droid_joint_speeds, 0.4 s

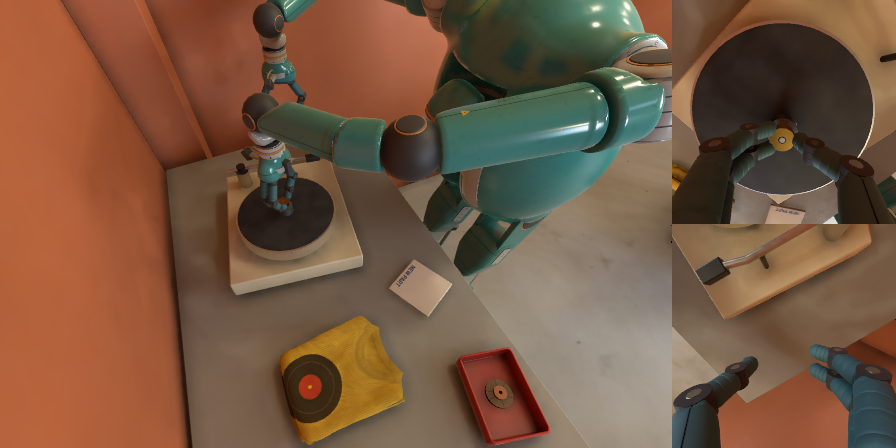R joints 63 87 -56 107 92 -82 66, 421 -390 921, 0 -1 -100, 86 -51 0, 56, tips 0 -37 146, 12 36 147, -12 35 147. L joints 95 8 -75 50 -96 84 -81, 520 -92 874, 0 0 -100, -78 -62 0, 16, tips 0 17 144, 12 -16 146, -12 -16 145. Torso joints 474. Base. Camera 573 471 1447, -19 -60 -78, -93 37 -5

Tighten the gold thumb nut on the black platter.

[0.00, 0.00, 0.00, 0.00, 0.00, 0.00, 0.00, 0.56, 0.000, 0.000, 0.000, 0.000, 0.000, 0.000, 0.000, 0.000, 0.000, 0.03, 0.01, -0.06, 0.00, 0.06, -0.03, -2.14, 0.99, 0.000, 0.000, 0.000, 0.000, 0.000, 0.000, 0.000, 0.000, 0.000, 0.000, 0.000, 0.000, 0.000]
